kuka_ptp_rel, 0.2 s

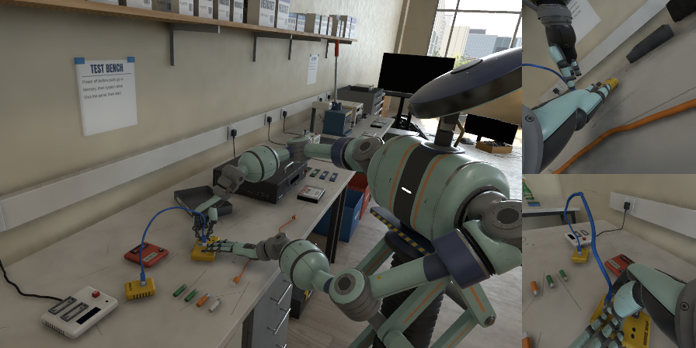R joints 43 75 -54 104 71 -46 51, 537 -369 844, -2 42 -91, 97 -22 -12, 0, tips 15 45 122, 15 69 125, 6 43 69, -10 40 61. L joints 48 -19 -92 64 -7 -51 68, 450 -336 731, 32 -21 -92, -69 62 -38, 33, tips 55 -104 74, 28 -146 92, 4 -157 98, -17 -147 95. Torso joints 356. Camera 734 639 1460, -32 -88 -35, -95 32 7

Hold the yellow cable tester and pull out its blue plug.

R: PTP_REL {A1 0.68, A2 0.32, A3 0.53, A4 0.52, A5 0.57, A6 -1.14, A7 0.04}
R: SET_middle({middle_x 0.0, middle_y 0.0, middle_z -1.0})
R: SET_ring({ring_x 0.0, ring_y 0.5, ring_z -1.3})
L: PTP_REL {A1 0.02, A2 0.04, A3 0.00, A4 0.06, A5 0.02, A6 -0.01, A7 0.01}
L: GRIP(17.7)
L: SET_index({index_x -0.3, index_y 0.6, index_z 1.4})
L: SET_middle({middle_x 0.1, middle_y 2.9, middle_z 2.6})
L: SET_ring({ring_x -0.1, ring_y 1.3, ring_z 1.3})
